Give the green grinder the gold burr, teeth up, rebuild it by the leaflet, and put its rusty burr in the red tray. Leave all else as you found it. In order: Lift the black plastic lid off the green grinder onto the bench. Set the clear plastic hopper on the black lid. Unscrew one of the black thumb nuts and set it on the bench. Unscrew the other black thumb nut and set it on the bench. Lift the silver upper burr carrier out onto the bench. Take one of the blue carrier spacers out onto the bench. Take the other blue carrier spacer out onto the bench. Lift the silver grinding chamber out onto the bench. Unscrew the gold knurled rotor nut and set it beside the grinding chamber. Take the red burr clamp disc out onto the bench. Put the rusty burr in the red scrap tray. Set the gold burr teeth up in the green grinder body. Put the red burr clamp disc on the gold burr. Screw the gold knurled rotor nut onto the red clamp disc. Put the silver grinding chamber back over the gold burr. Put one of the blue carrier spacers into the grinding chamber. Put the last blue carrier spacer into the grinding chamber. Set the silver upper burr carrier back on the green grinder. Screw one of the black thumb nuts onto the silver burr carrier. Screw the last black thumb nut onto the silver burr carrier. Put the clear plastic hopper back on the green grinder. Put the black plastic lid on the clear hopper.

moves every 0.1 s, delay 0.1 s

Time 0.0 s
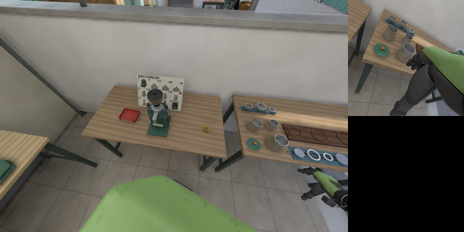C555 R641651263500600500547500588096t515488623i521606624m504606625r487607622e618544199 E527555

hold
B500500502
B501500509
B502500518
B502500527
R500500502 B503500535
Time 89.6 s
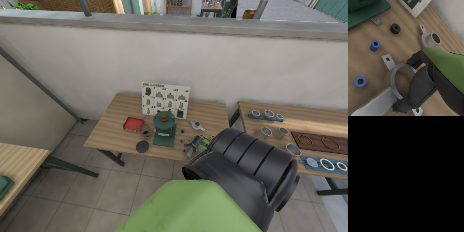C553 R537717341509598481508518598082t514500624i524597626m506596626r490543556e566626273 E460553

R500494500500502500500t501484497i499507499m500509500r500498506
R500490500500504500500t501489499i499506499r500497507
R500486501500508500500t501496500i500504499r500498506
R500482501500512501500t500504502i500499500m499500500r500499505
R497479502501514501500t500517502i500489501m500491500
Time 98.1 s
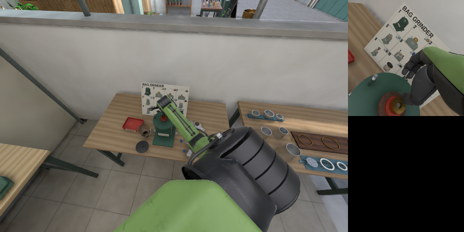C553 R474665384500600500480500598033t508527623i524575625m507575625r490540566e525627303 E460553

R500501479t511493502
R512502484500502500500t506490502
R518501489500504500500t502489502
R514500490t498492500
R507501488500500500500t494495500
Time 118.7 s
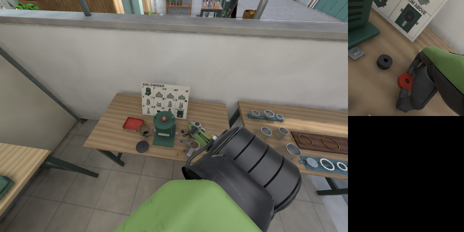C553 R531724372499600501500499600024t517520607i517572608m506544563r490543556e547628294 E460553

R500487499500502500500m500500506r500497506
R500485500m500500506r500498507
R500487500500502500500m500500506r500500505
R499492500m500500505r500500504
hold
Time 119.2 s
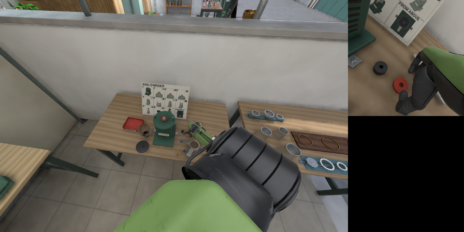C553 R531718372499600501504500600028t516518607i516576608m506544572r490540565e553627292 E460553

Rm500500502
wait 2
Rt501498504i500503505m500500504
Rt502491512i501512514m499504522
Rt501481516i502523515m498527543
R500499500t498475511i504524508m499552543
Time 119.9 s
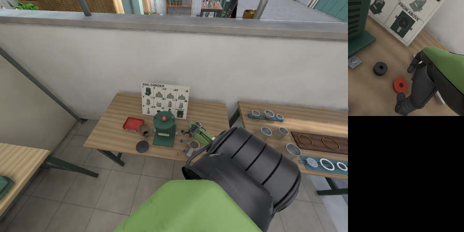C553 R531718372499600501504500600048t518508619i517591622m505549600r490540566e553627292 E460553

Rt498480504i506511503m501555525
Rt499491500i506504501m502536506
Rt499496499i504502500m501516500
hold
hold
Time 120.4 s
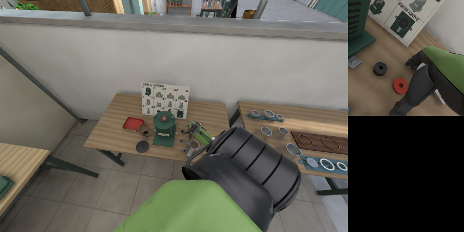C553 R531718372499600501504499600096t515487623i524605625m506607625r490540566e553627291 E460553

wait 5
R496490500t500511502i500494501m500495500
R491478500500502500500t500516502i500487501m500488500
R486466500500503500500t500509501m500488500
R483458500500504500500t500504500i500494499m500490500
R481454500500505500500t500503500i500500499
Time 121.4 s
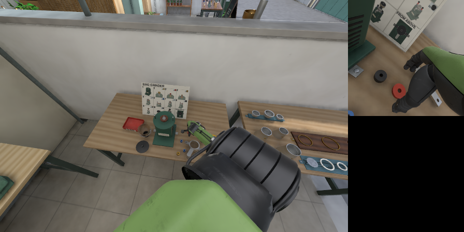C553 R527707373499600501507499600078t515500625i524592626m506595625r490540566e559626289 E460553

R480454500499506500500i500501500m500499500
R479453501499506499500t500510500i500497500m500497500r500500498
R478453501500506500500t500502500i500499500m500498500r501500500
R476455501500505500500t500508500i500495500m500494499r500500499
R473458500t500496500i500500499m501501500r500500501
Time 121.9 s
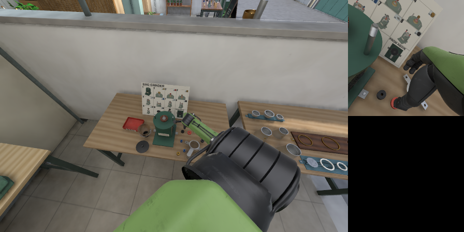C553 R516681373499600501518499598068t515507625i524590626m506589625r490540565e560624292 E460553

R466464501499496499500i500501500
R460471502500490499500i500502500m500503500
R455481502500485500500
R453488501500483500500
R454493501500483500500
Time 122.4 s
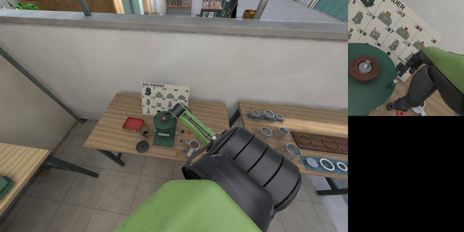C553 R496665374500600500503500600072t515504625i524590625m506590625r490540566e545628296 E460553

R457496501500485500500
R468504501500489500500
R480512500500492500500
R491516500500495500500
R498515500
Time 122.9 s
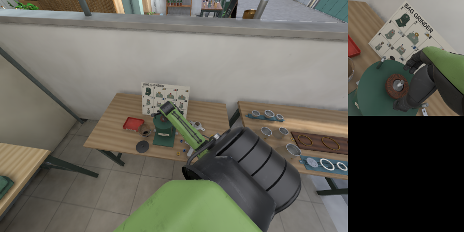C553 R480667375500600500480500598072t515504625i524590625m506591625r490540566e533630296 E460553

R500510499500499501500
hold
hold
Rt500503500i500496500m500496500
Rt500511500i500488500m500488500
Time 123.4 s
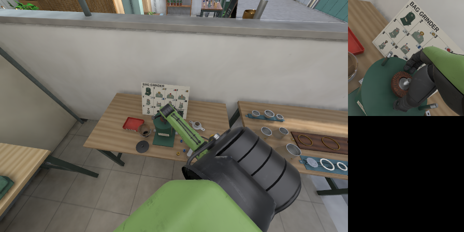C553 R479671375500600500479500598072t515504625i524590625m506590625r490540566e533630295 E460553

R500500500500500500500i500488500m500488500
Rt500510500i500488500m500488500
R500500500t500509500i500499500m500497500
Rt500501500i500499500
Rt501509499i499495499m500496499r500500498
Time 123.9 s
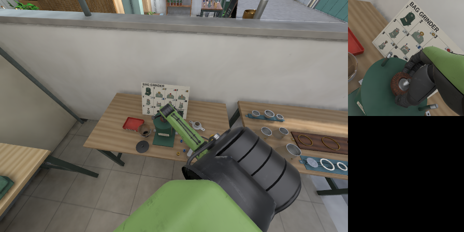C553 R479671375500600500479500598051t515514625i524579626m506579626r490540566e533630295 E460553

Rt501516497i499490499m500491498r500500497
Rt501518496i499489498m500490497r500500497
Rt501520496i499487498m500488497r500500497
Rr500500497
Rr500500497
Rr500501497
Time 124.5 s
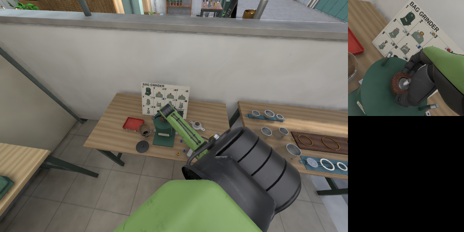C553 R479671375500600500479500598048t515515624i524578625m506578625r490540560e533630295 E460553

hold
Rr500501498
hold
Rr500501498
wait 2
R500491499500501500500
R500482500500502500500
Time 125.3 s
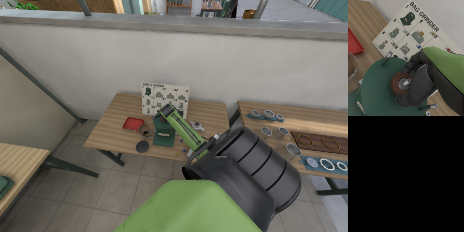C553 R479671375500600500479500598048t515515624i524578625m507579625r490542556e533630295 E460553

R500476500500503500500
R501474501500504500500
R507476506500506500500
R514482512500509500500
R522489518500513500500
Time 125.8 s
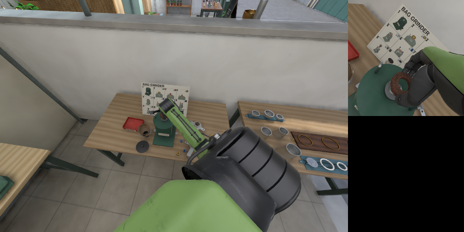C553 R482659377500600500488500599048t515514624i524577625m506578625r490542556e534628300 E460553

R528496522500515500500
R531504524500515500500
R530508524500514500500
R525508520500511500500
R518505514500508500500
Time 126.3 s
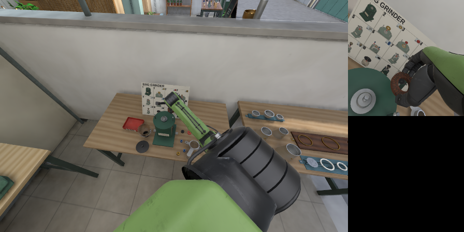C553 R496659388500600500514500599048t515514624i524577625m506578625r490542556e540623307 E460553

R510503506
hold
R501499500
R500498500
R500499500500500500500
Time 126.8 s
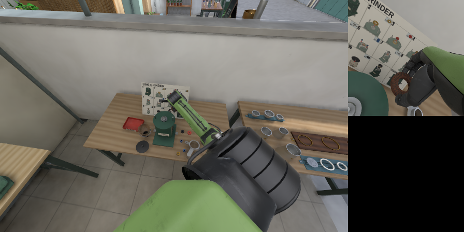C553 R500661391500600500519500598048t515514624i524577625m506578625r490542556e540623308 E460553

hold
B501500503
B505500512
B511500525
R497500501 B516501539
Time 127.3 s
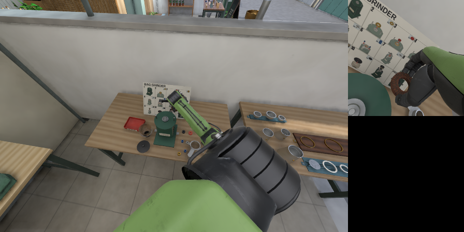C553 R499660391500600500519500598048t515514624i524577625m506578625r490542556e540623309 E460553

B521501551
B525501560
R498499500t502521496r500501499 B528502567
B530502574
B532502575
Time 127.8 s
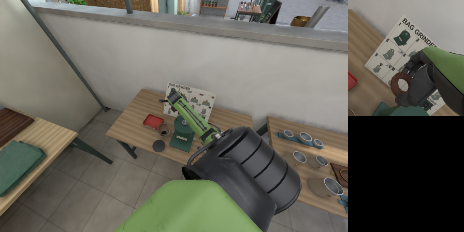C553 R499661391500600500519500598048t515514624i524577625m506578625r490543555e540623308 E460553

B532502576
B531502575
B530502571
B527502563
B523501554
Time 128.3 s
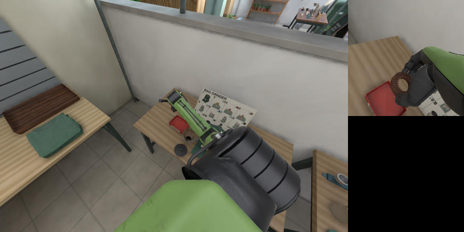C553 R499661391500600500519500598048t515514624i524577625m506578625r490543555e540623308 E460553

B518501542
R502499498 B513501530
B508501518
hold
R502499499
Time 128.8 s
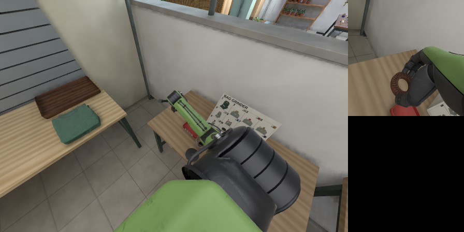C553 R500661391500600500519500598048t515514624i524577625m506578625r490543555e541623308 E460553

R501499499
hold
hold
R507507499500502500500 B500500500
R517516496500504500500
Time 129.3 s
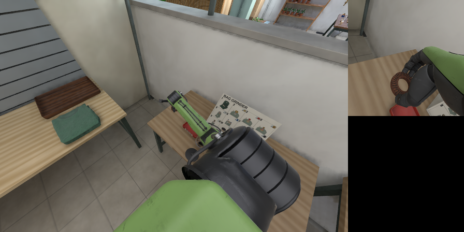C553 R501662391500600500520500598048t515514624i524577625m506578625r490543555e542623308 E460553

R527525494500506500500
R533531494500507500500
R536534494500507500500
R536535494501506500500
R536535493501506500500
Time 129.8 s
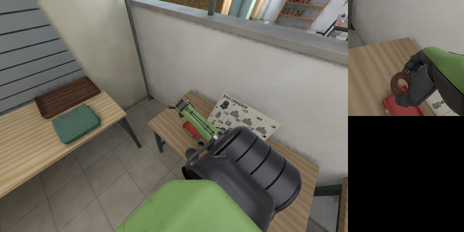C553 R518679388500600500531500595048t515514624i524577625m506578625r490543555e552623302 E460553

R537534493500505500500
R536534493500504500500
R536535494
R535534494
R531532495500499500500
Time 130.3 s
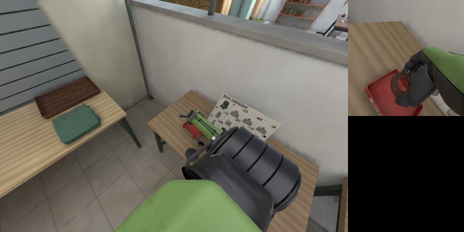C553 R537698384500600500537500593048t515514624i524577625m506578625r490543555e558622298 E460553

R521527496500497500500
R510520498500495500500
R503510499
hold
R500499500
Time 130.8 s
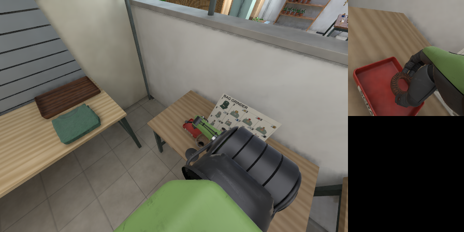C553 R543707383500600500532500595048t515514624i524577625m506578625r490543555e557623298 E460553

hold
R500500500500499500500
R496505500500496500500
R493511499500493500500
R493518499500492500500
R496524499500492500500
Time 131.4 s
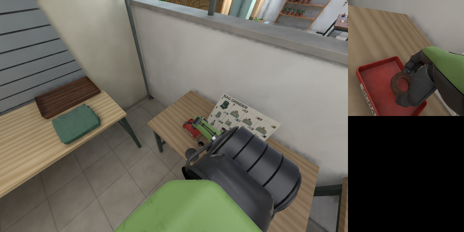C553 R541711383500600500525500597048t515514624i524577625m506578625r490543555e553624299 E460553

R498522499500493500500
R499516500500496500500
R500508500500498500500
hold
hold
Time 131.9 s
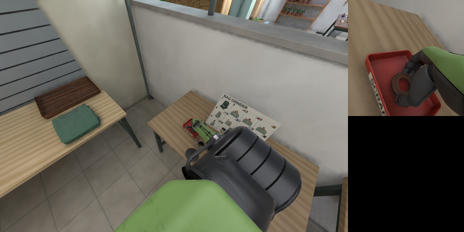C553 R540719383500600501517499599048t515514624i524577625m506578625r490543555e546624303 E460553

hold
R500500500500500500500
hold
hold
hold
R500500500
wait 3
Rt502520497i500490498
R501500500t501510499i500495499m499495499
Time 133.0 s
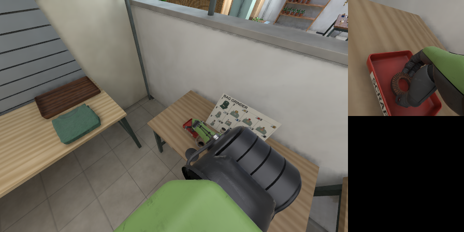C553 R539719383500600500517499599048t515514624i524577625m506578625r490543555e546625302 E460553

R502501500t500499500i499500500m500501500
R503501500500501500500t500498500i499502500m500502500
Rt500497500i500503500m500503500
R502500500t500496500i500503500m500503500
R502498500t500497500r500500501
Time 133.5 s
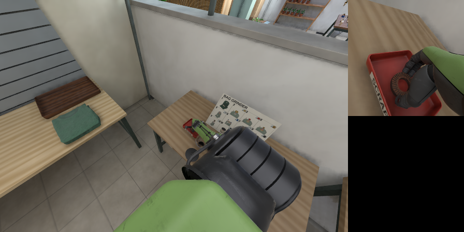C553 R540719383500600500518500598054t515511624i524581625m506581625r490543555e547625303 E460553

R502494501500501500500t500489500i500510500m500511500r500498504
R501488501500503500500t500492500i500509500r500497506
R500483500500504500500t500495500m500506500r500497507
R500477500500505500500r500499506
R500466500500510500500t500501500r500500504
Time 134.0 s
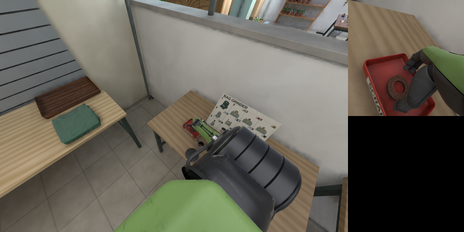C553 R540712383500600501523499597073t514502624i524590625m506591625r490540563e553624299 E460553

R500458500500515500500
R500457500500518500500r500500501
R499462500500519500500
R499466501500519500500
R500470501499519500500
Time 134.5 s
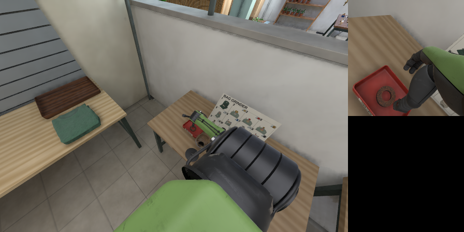C553 R540691383500600501553499585072t514503624i524590625m506591625r490540566e562620299 E460553

R500473501499520500500
R500475501499520500500
R500477501500519500500
R500479501500519500500
R500480501499519500500
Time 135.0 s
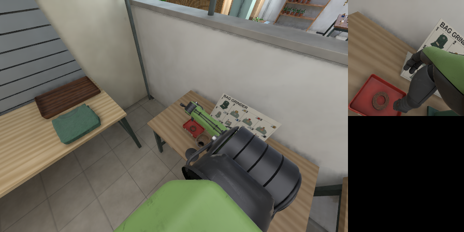C553 R540678383500600501580500560072t514503624i524590625m506591625r490540566e559619304 E460553

R499481501499519500500
R500482501500519500500
R501484501500519500500
R502486502499518500500
R501488502499517500500
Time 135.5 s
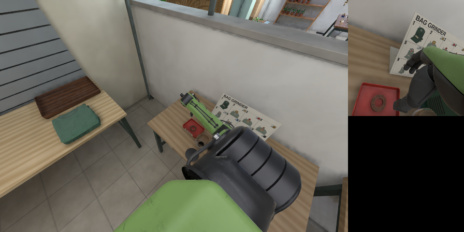C553 R540669384500600500596500529072t514503624i524590625m506591625r490540566e552617311 E460553

R501490502500514500500
R501493502500511500500
R501497501500506500500
hold
R501500499
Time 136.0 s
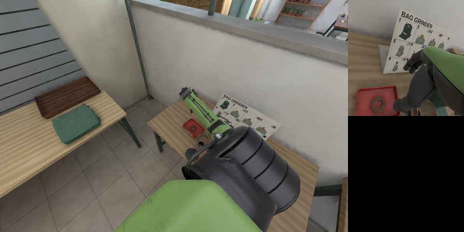C553 R541666385500600500599500512072t514503624i524590625m506591625r490540566e549616315 E460553

hold
hold
hold
B499500497
B495500488
B490500475
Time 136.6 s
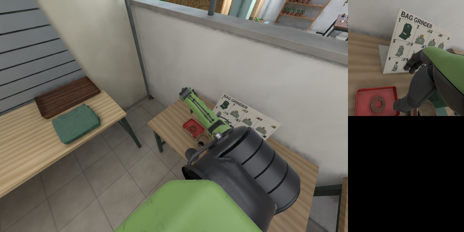C553 R541666385500600500599500513072t514503624i524590625m506591625r490540566e550616314 E460553

B484501462
R503499498 B480501450
B476501441
R501499499500501500500 B473502434
B471502428
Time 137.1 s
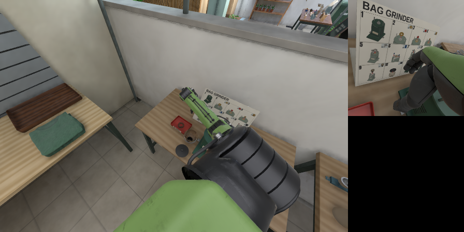C553 R541666385500600500599500513072t514503624i524590625m506591625r490540566e552615312 E460553

R500500499500500500500 B469502425
B469502425
B470502426
B472502431
B474502437
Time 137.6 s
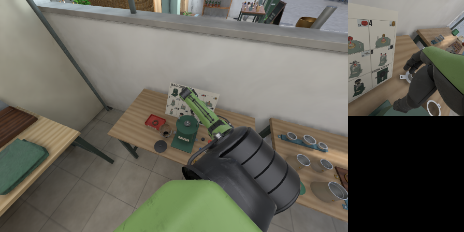C553 R541666385500600500599500512072t514503624i524590625m506591625r490540566e551616313 E460553

B478501447
R499499500 B482501457
B487501468
R498500501 B492500480
R498500501 B497500491
